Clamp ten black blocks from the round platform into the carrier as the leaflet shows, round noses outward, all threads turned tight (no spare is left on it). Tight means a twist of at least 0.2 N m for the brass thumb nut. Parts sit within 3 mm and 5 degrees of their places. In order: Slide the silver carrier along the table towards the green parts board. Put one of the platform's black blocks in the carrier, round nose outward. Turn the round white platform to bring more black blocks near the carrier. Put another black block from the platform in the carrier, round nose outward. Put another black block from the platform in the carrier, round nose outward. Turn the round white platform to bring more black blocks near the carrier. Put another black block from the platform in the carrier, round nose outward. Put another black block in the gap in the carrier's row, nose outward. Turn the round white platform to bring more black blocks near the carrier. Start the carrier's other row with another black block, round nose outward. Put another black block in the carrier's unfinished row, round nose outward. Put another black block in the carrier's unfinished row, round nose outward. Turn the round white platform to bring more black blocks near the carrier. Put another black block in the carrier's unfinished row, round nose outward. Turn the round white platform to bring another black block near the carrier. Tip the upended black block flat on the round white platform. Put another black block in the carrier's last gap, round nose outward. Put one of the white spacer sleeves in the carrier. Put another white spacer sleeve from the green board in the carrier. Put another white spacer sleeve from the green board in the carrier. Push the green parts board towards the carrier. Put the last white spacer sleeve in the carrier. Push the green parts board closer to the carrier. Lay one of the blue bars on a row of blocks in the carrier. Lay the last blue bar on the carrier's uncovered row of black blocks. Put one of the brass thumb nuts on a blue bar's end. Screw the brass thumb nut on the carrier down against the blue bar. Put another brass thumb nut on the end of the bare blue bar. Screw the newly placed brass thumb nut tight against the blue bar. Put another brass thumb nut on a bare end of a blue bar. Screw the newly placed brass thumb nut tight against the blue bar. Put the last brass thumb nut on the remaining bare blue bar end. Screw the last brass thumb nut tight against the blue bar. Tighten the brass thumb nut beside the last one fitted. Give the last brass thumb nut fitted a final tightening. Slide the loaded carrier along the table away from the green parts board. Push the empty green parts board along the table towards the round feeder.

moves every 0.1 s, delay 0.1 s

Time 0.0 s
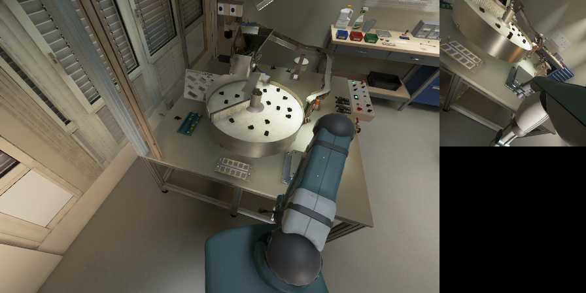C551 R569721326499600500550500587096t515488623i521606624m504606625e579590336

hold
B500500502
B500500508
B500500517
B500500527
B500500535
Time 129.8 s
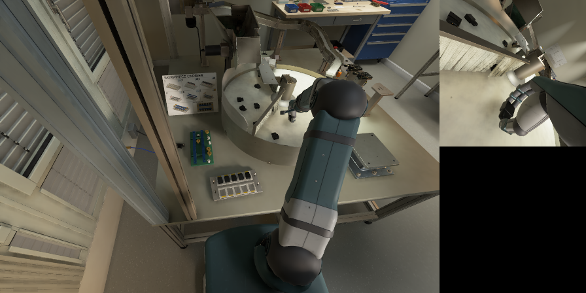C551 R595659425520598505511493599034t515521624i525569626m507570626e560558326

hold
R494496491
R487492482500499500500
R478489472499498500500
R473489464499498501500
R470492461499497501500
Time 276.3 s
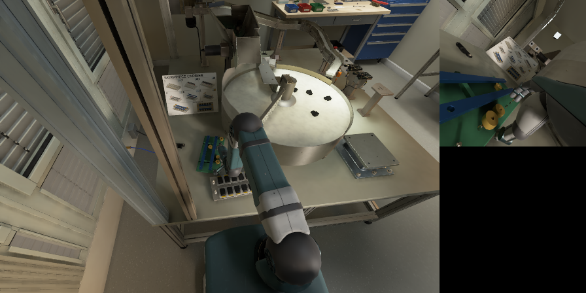C551 R499719408490590542478457587070t514504624i524589625m507589625e519598346

R473500500500495500500t502500500
R473500500500495500500
R472500501500495501500t502501500
R473500502500496501500
R474500503500496500500t502501501
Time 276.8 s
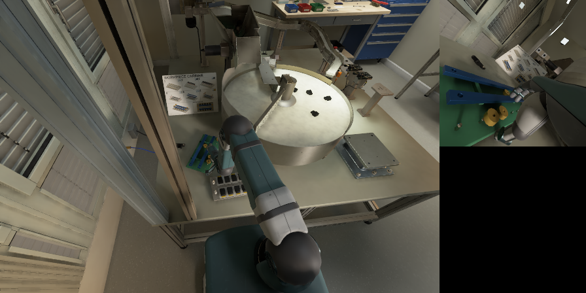C551 R485719408486590541470457585071t514504624i524589625m507589625e511598344

R478500503500496500500t502501501
R486498501
R495496500
R499489499t501501500
R500483500
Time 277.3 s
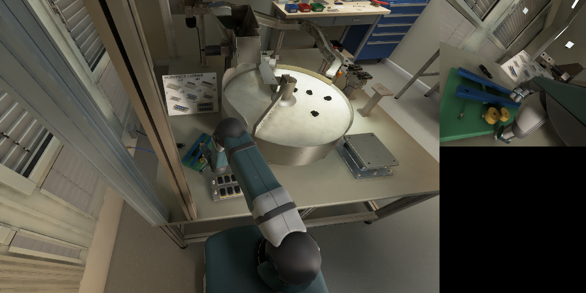C551 R476719409484590540466457584070t516504625i524589625m507589625e507599343

R502481505499500498500t499500499
R506484512498500496500
R510491521496500492500
R514499529494499489500t499499500
R518502537492498486500
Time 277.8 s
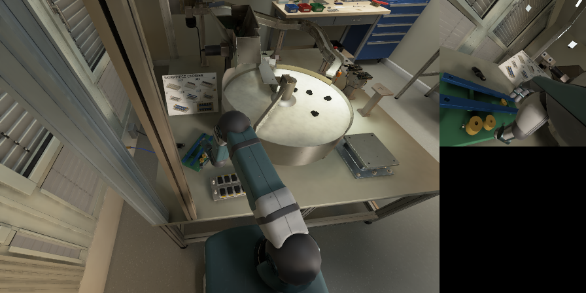C551 R479711414489592537463462585069t516505624i524589625m507589625e509591342

R520503543491497485500
R522502545490496485500
R522503545490496486500
R521503543490495487500
R519503538490495489500
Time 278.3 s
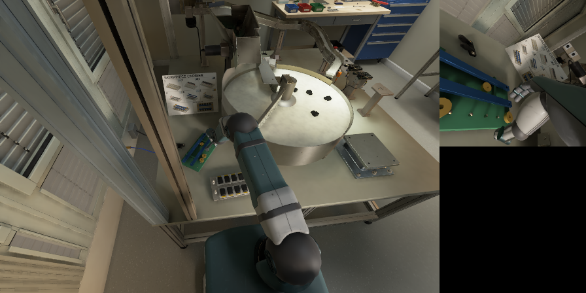C551 R490713435512597521452487587070t515504624i524589625m507589625e516598346

R515502529493496492500
R511501520495497495500
R506500510498498497500
hold
hold
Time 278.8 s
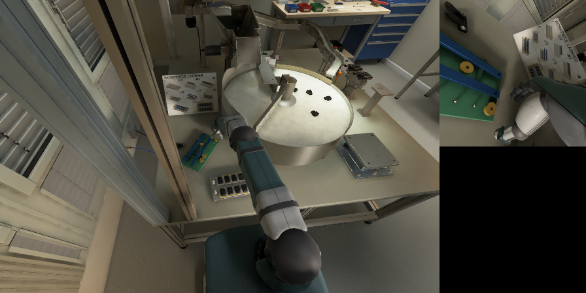C551 R497714448525596510445505584070t515504624i524589625m507589625e520614348

R500500500
R499500499t500506500i500494500m500494500
R496500489502499501500t500513500i500488500m500488500
R493499476505498501500m500488500
R489497463508497502500t500511500i500488500m500488500
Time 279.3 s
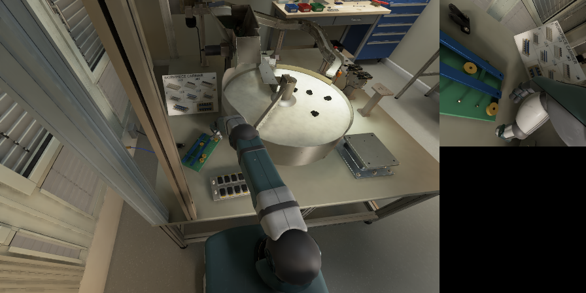C551 R496714445524596513445503583055t515512624i524581626m507581625e519611348

R487497456509496503500t500510500i500490500m500490500
R489498461507497502500t500508500i500495500m500495500
R492499471505497501500t500502500i500496500m500496500
R496500485t500502500
Rt500502499i500497499
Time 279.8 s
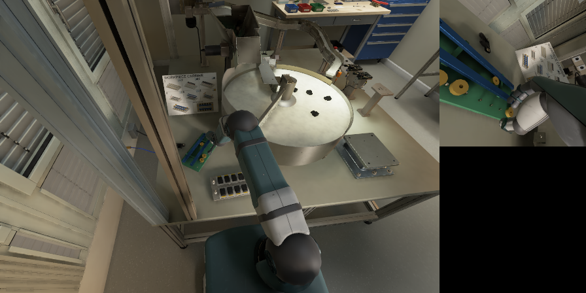C551 R491713428520594527440490579033t515522624i524571626m507570625e515594344

Rt500502500i500499500
Rt500503500i500498500m500498500
R500501500t500499500i500501500m499500500
R500507500t499500500
R500513500t500499500m500501500
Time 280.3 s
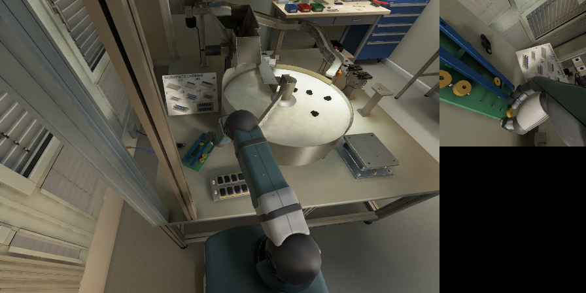C551 R490713427520594526440490579029t515525624i524569625m506569625e515593344

R500517500
R500518499
R500514497
R501508493
R502503486
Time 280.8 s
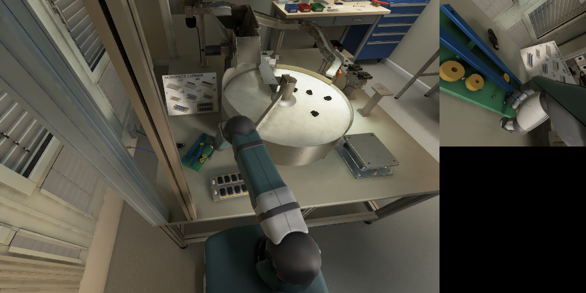C551 R491722426520594526440490579030t515524624i524570625m506569625e514600345

R504500479
R504500474500500500500i500498500
R504501473500499500500
R503501473i501497500
R503501473
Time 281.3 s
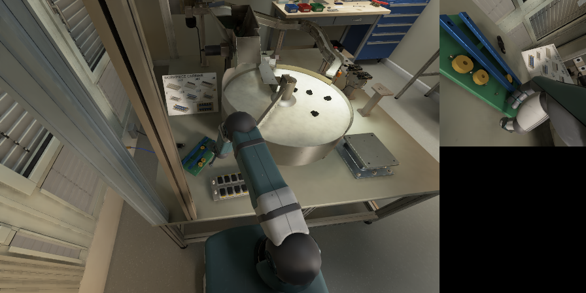C551 R492722415519594527439490579031t515524624i523571625m506569625e514595344

R502500473500499500500
R501501473500498500500i500498500
R499500473
R499500474499498500500
R498501473499497499500
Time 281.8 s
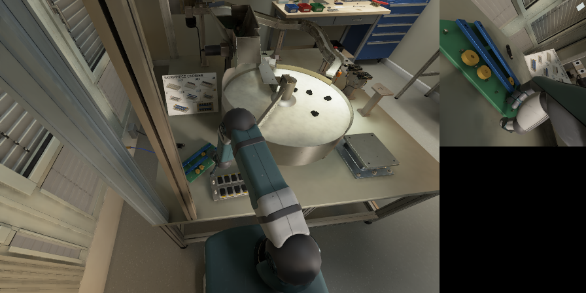C551 R492722400518594528437489577030t515524624i524569626m506569625e512590342

R497501474
R496501475500497500500
R496500477
R498499485
R500497494i499500500
